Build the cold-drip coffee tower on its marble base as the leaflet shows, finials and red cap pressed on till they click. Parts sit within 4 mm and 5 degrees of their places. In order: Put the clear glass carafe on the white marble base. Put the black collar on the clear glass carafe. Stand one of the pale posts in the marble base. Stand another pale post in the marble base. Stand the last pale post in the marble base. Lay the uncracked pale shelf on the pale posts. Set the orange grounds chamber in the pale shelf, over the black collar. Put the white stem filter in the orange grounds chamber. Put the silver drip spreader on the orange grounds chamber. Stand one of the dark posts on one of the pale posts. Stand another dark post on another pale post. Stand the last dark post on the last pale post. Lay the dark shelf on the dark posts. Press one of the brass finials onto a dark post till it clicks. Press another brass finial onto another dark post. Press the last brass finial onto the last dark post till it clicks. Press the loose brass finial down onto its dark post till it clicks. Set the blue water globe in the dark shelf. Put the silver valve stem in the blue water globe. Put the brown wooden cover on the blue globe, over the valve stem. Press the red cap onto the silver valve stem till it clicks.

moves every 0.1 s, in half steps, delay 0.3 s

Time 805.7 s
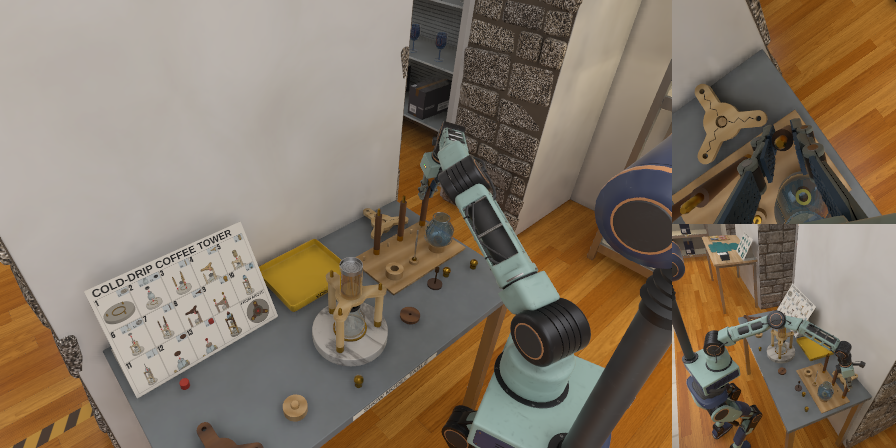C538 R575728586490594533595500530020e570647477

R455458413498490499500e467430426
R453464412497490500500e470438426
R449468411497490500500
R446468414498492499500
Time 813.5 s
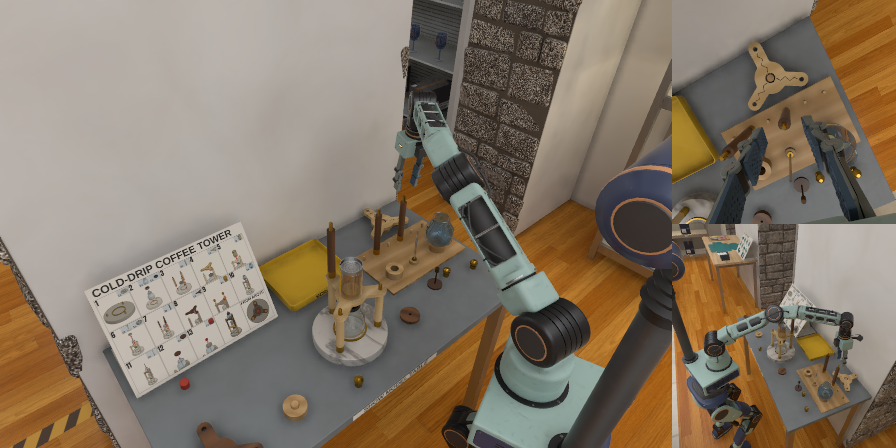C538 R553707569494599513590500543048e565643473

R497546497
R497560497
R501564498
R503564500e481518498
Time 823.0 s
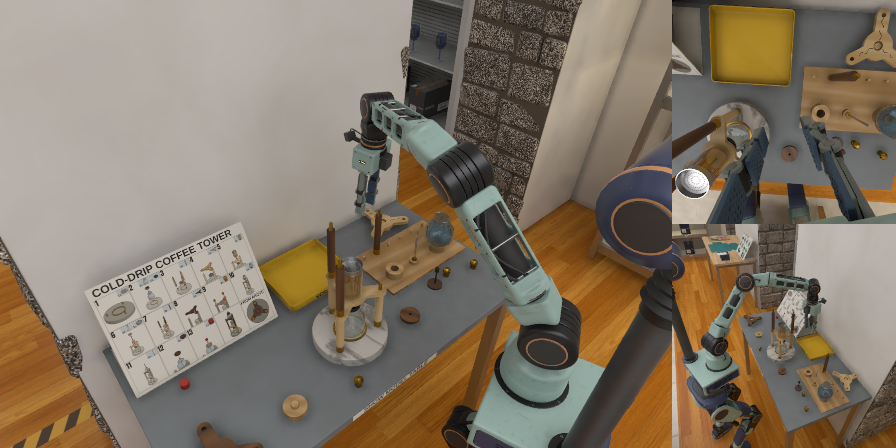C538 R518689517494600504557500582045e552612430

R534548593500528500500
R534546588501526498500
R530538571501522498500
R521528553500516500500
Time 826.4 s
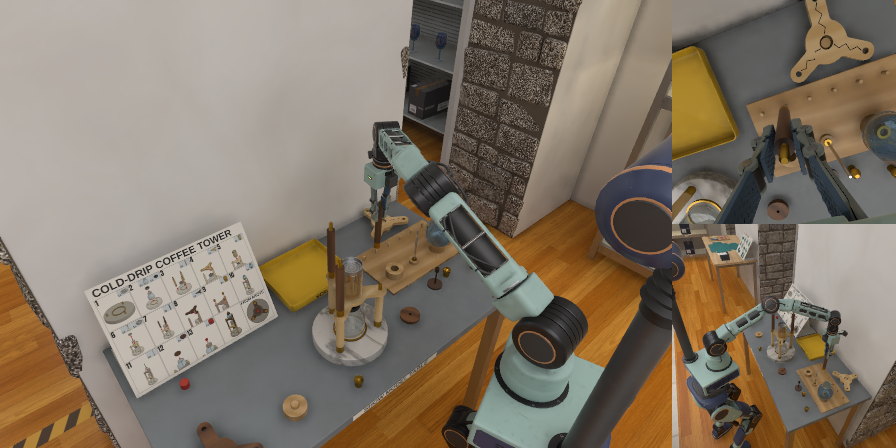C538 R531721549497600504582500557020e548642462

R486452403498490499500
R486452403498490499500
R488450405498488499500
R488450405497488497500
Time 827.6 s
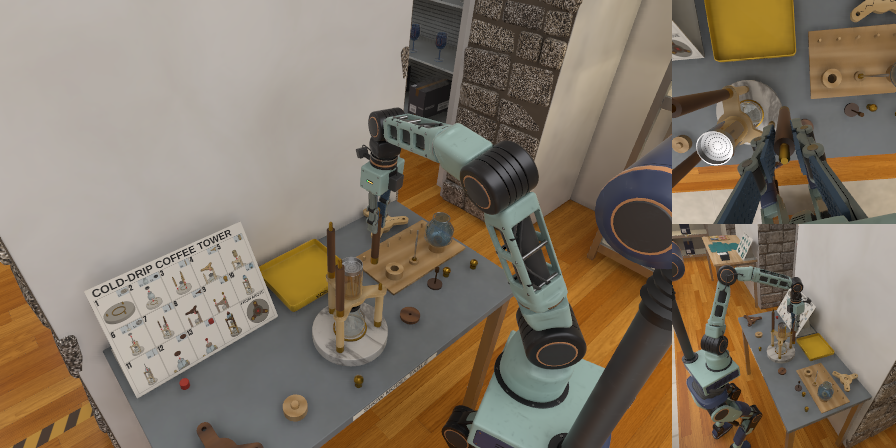C538 R523686490496600504565499576020e561602411

R511466446498494499500
R506482474
hold
R500500500
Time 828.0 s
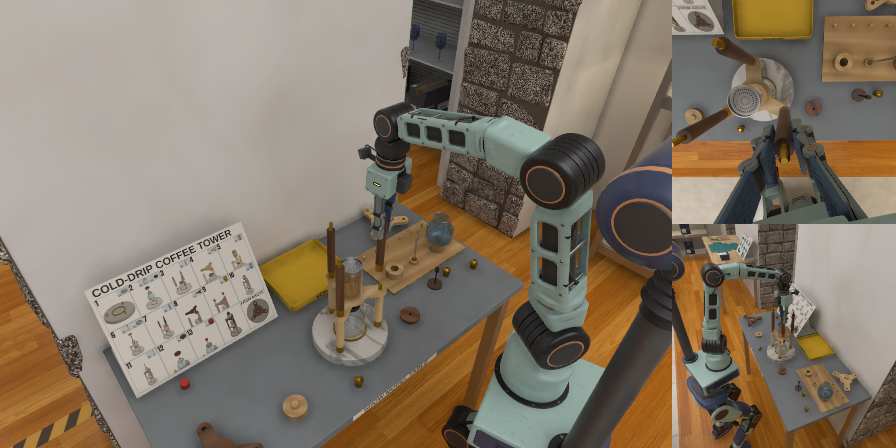C538 R525676473495600504560499580020e581595404

hold
R500502500
R500520500
R499538502
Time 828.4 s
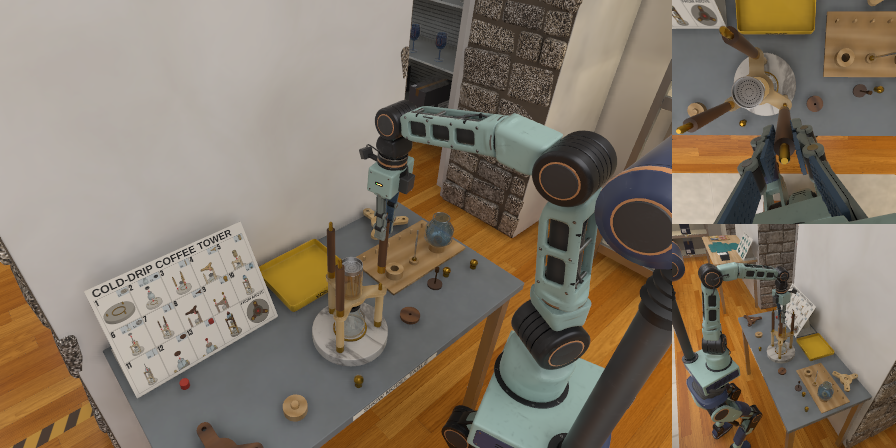C538 R525675471496600503560500580020e586594404

R499542502
R499540502
R502530501
R502522501
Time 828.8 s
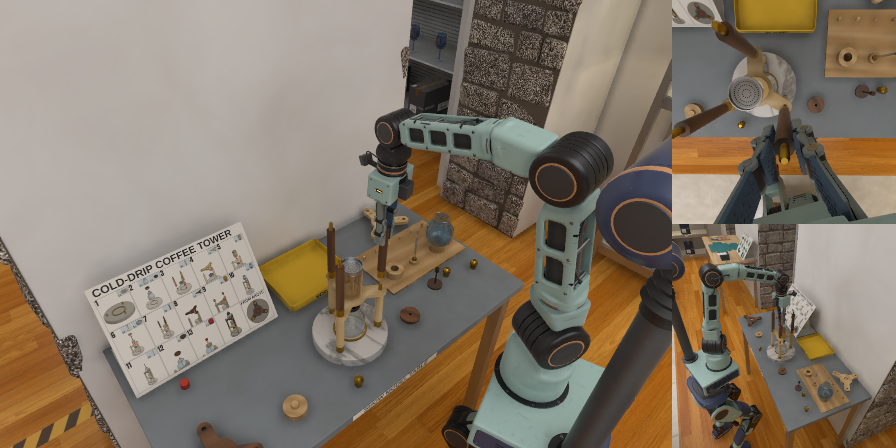C538 R525681472496600503559500580020e585594404

R500516500
R500514500
R500514500
R500516500
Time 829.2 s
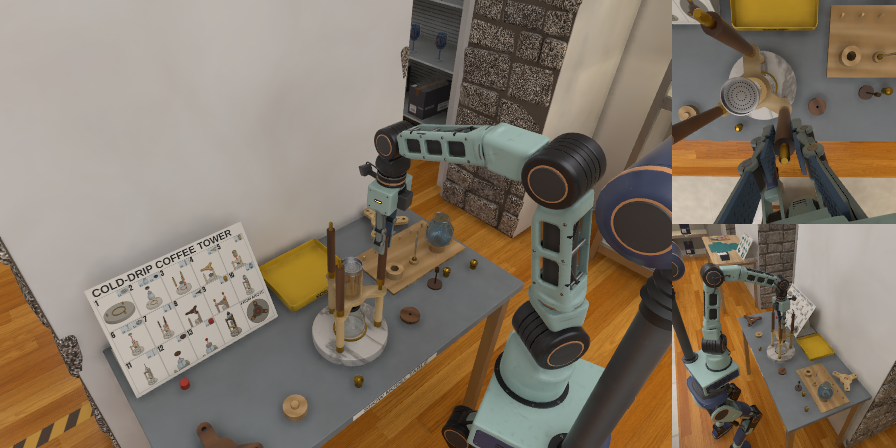C538 R525687472496600503560500580020e582594404

R500518500
R500516500
hold
hold
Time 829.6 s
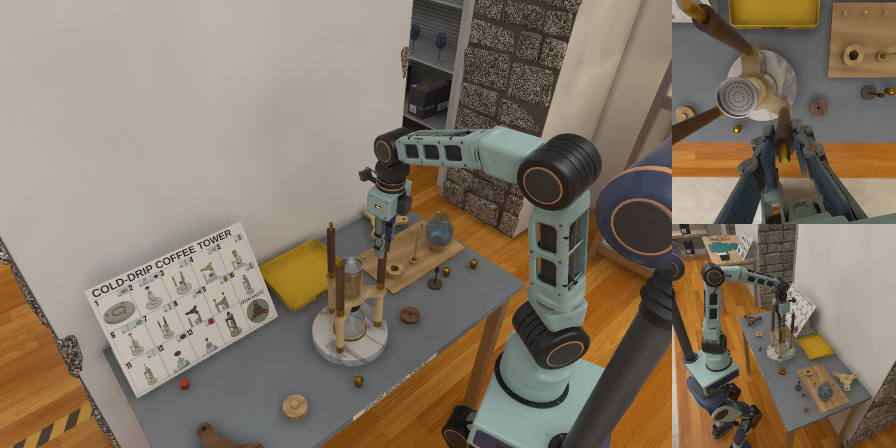C538 R525690472496600503560500580020e580595403

R500504500500498500513
hold
hold
hold
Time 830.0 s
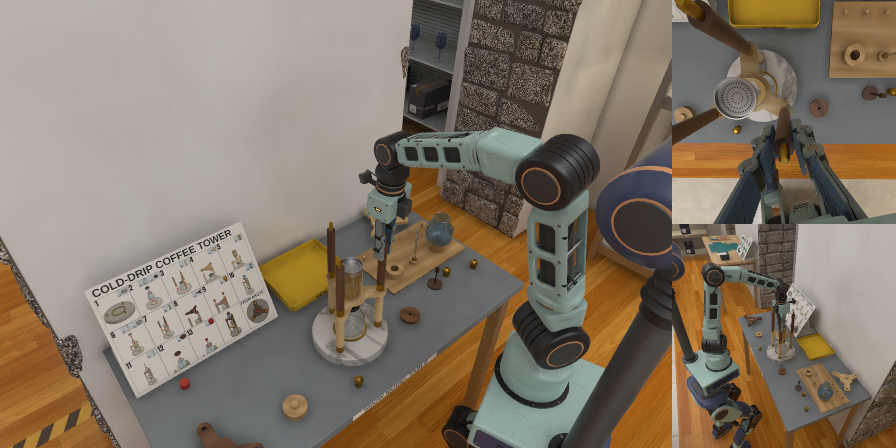C538 R525692472496600503559500580020e580595403

hold
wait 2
R500468500
R500434500
R498408499
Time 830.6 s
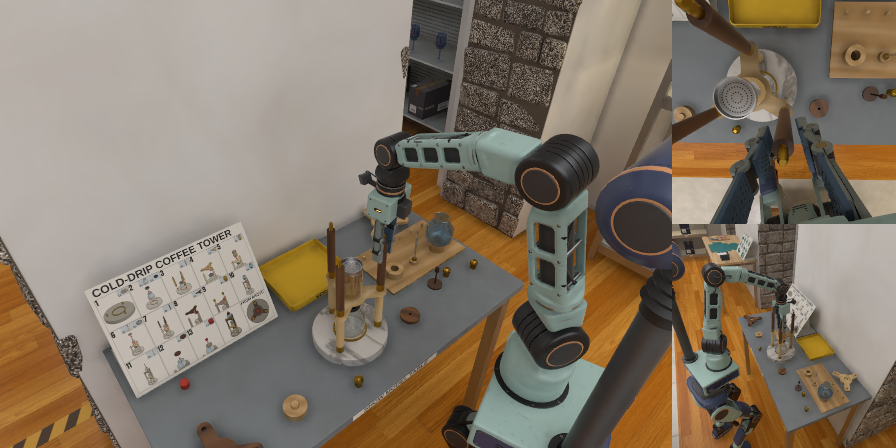C538 R525692472496600503559500581034e580595404

R491406498498502499503
R456424490498502499500
R423454480500504500506e434512482
R399482471502506501500
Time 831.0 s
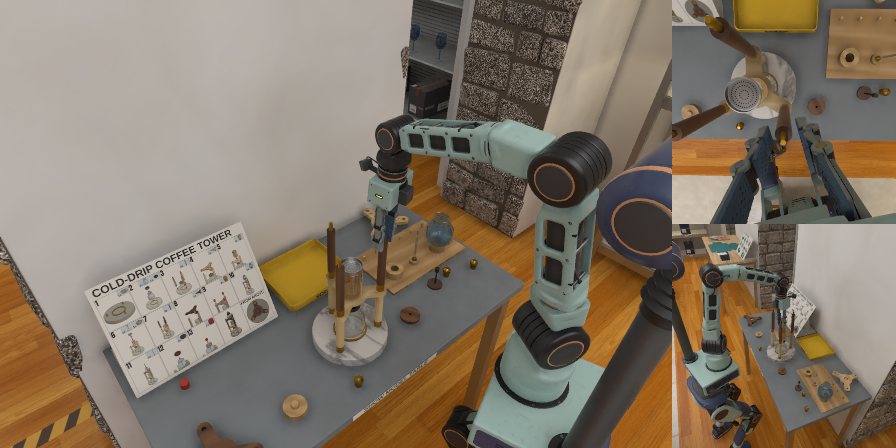C538 R525680472495600504559500581034e585594404

R399502466502506501509
R404522459502506501500
R409536453502506501505
R417546447500506503500
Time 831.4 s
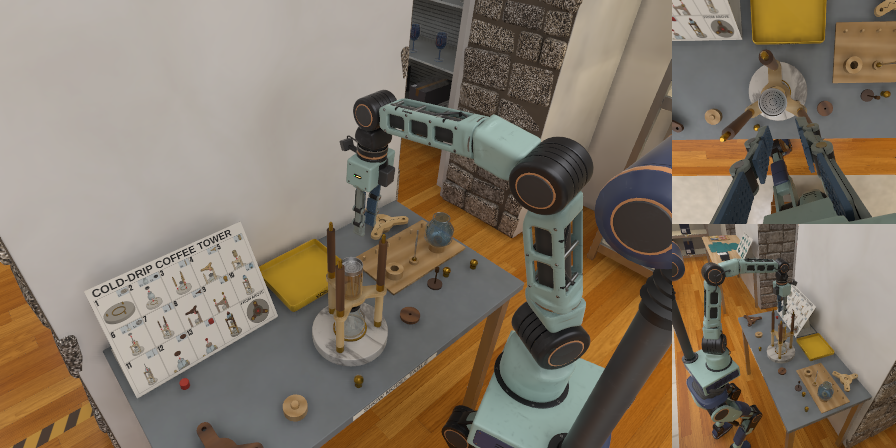C538 R511668468495600504561500579036e575596401

R425552446502506504504e455522473
R429558444502506504500
R432564441500504503503
R438566443500504503500
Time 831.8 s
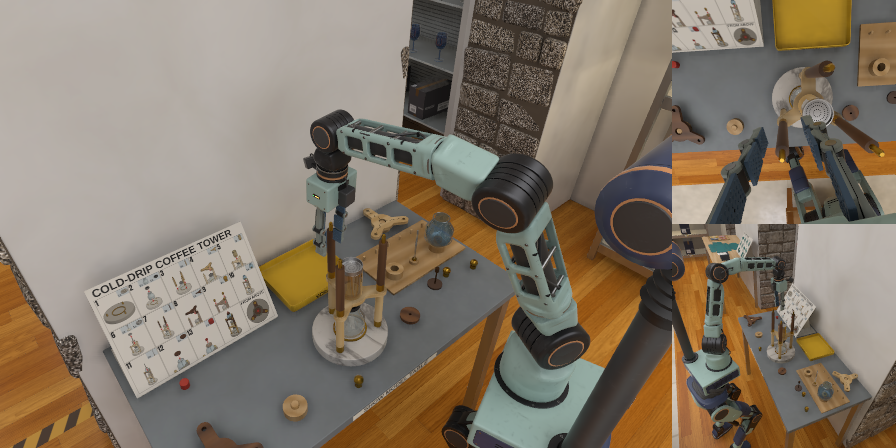C538 R491675458495600505565499576047e561601398

R441568443502506504503
R442566442503506503500
R442566442502504501503
R439568442500504503500e457540467
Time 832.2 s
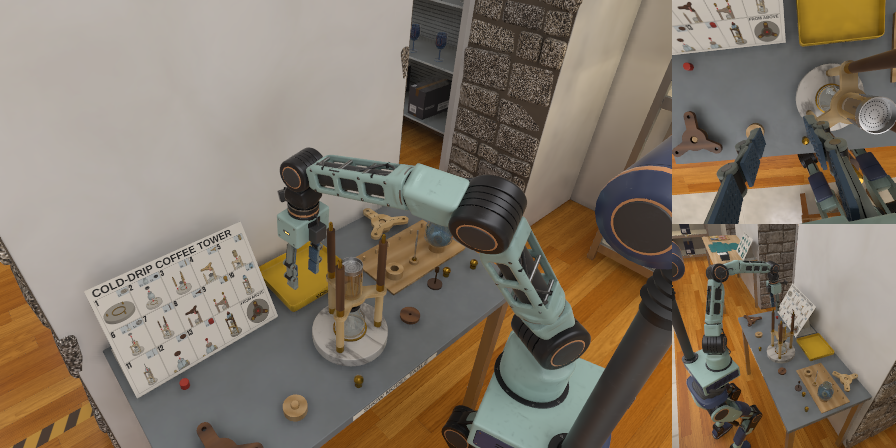C538 R477689446494600506568500574054e552607392

R439568439502504504500
R440566440502504504500
R440566440500506503503
R441566443502506501500
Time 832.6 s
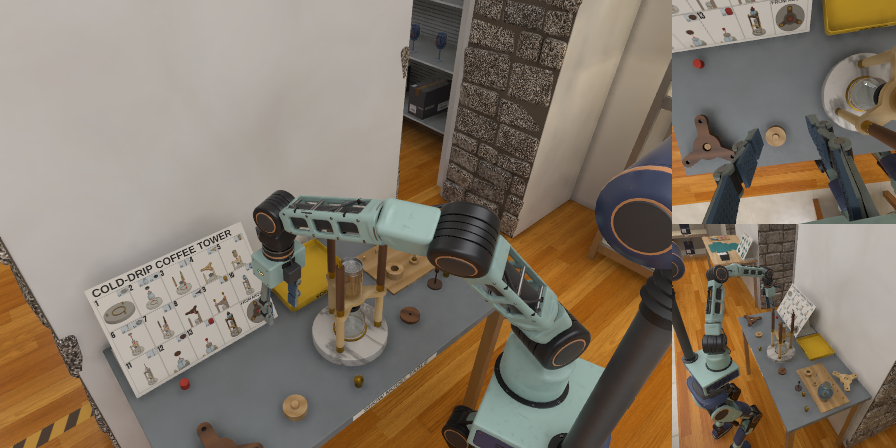C538 R464703433493600507571500571059e543614385

R440566440502506501500
R440566440502506504500
R440564440502504504503
R440564440502504504500e461570478
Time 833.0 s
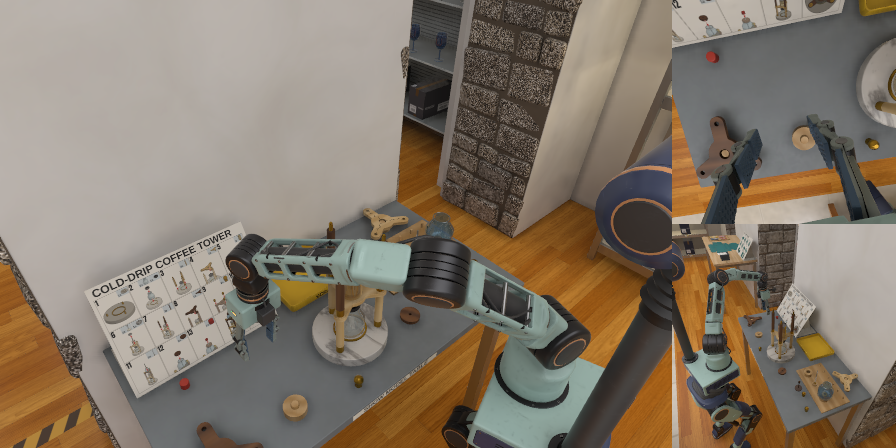C538 R451718420493599509573499568062e533625379

R439566439500504503500e463578482
R441564443500504503500
R445558447500504503500
R455548457500504503500
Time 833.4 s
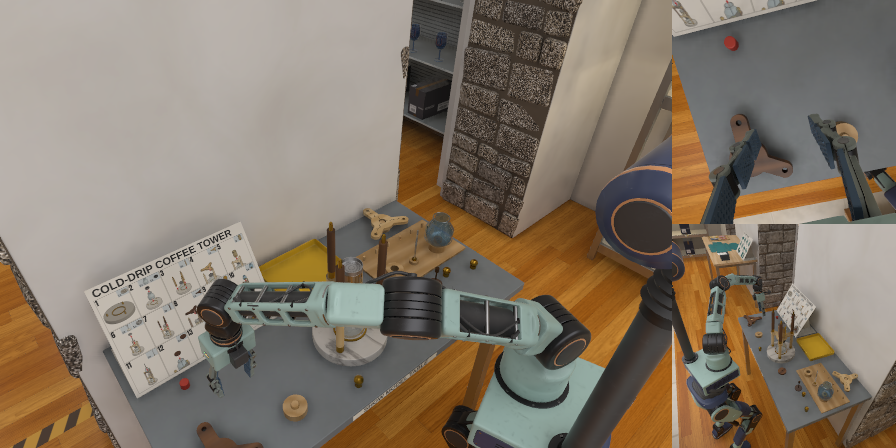C538 R438732406492599511576499565065e524640375

R467536468500504503503
R481516485500502503503
R493504496500500503503
hold
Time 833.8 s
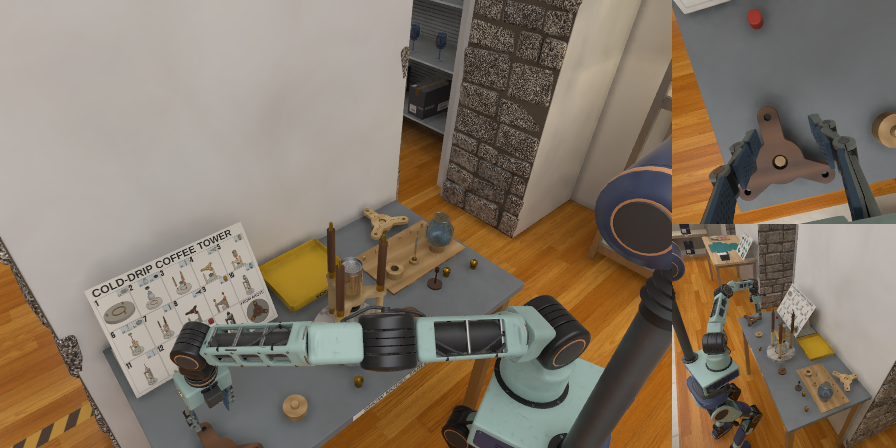C538 R426745395492599512578499562065e517657374

hold
hold
hold
R499516494500500500487
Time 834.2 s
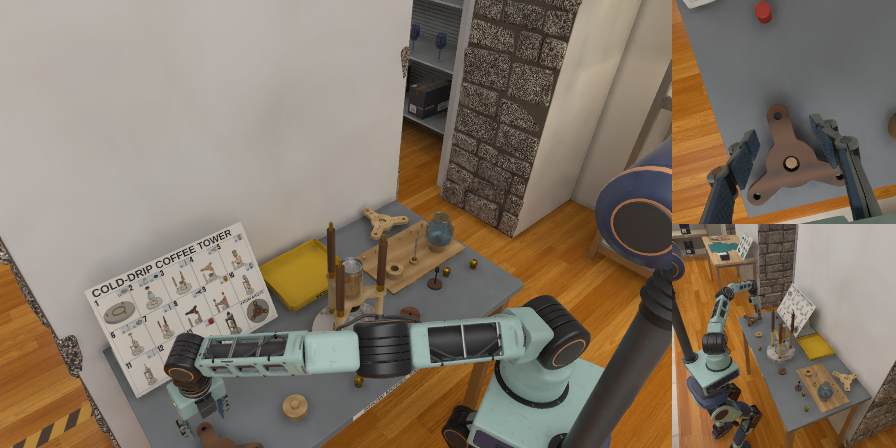C538 R424747393491599512579499561068e516661375

R498534490500498500500
R498546490
R498548496
R498544499
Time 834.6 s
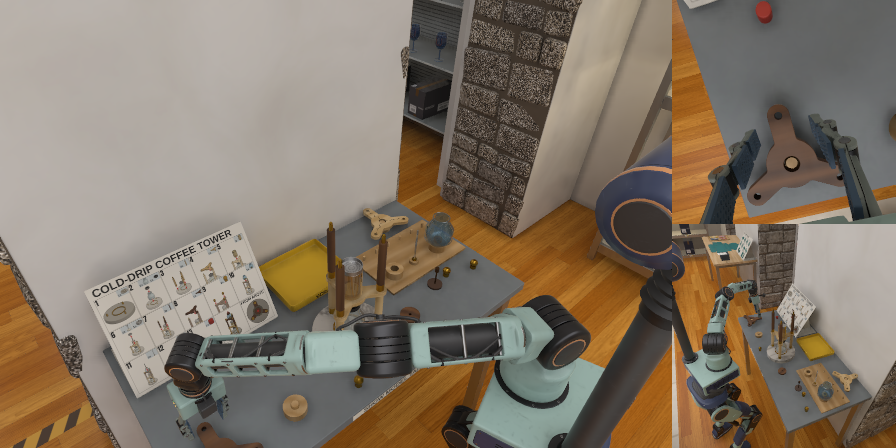C538 R424748392491599512579500561063e516661375

R500534500
R500518500
hold
hold
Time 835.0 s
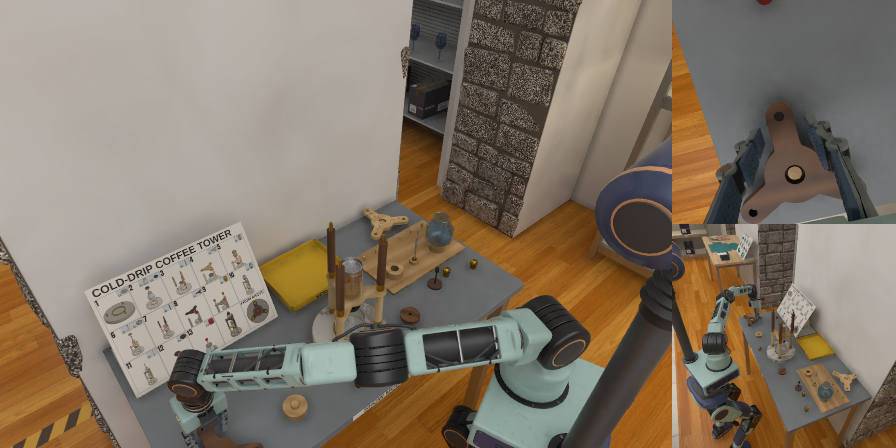C538 R423758391491599512578499562055e514667375

R500500500500500500467
hold
R500500500
hold
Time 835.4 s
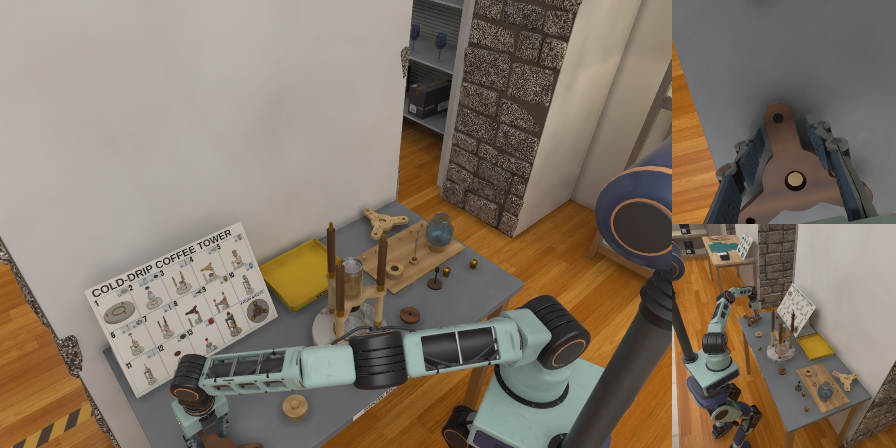C538 R423761391491599512578500562055e514668375

hold
hold
hold
hold
